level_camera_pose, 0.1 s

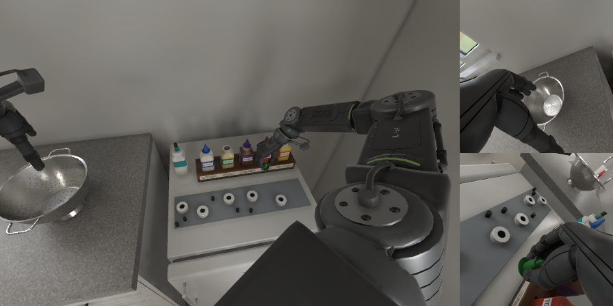R 131 587 486, 0 100 0, -95 0 -30, 9, tips 13 27 104, 20 50 105, 6 49 105, -8 33 51, -18 33 46. L -329 243 239, 0 100 0, 67 0 -75, 81, tips 13 10 103, 18 -89 104, 3 -90 105, -11 -90 102, -24 -88 86. Base. Head -42 47. Camera 691, 0 73 68, 100 0 0
R533647372500600500405500470009t500500500i500500500m500500500r500500500l500500500 L418561310500600500567500425081t500500500i500500500m500500500r500500500l500500500 B500500500 E500500

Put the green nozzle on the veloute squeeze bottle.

R517636378500600499408500461000t501508497i499496499m500495498r500500499l500500499 E500499
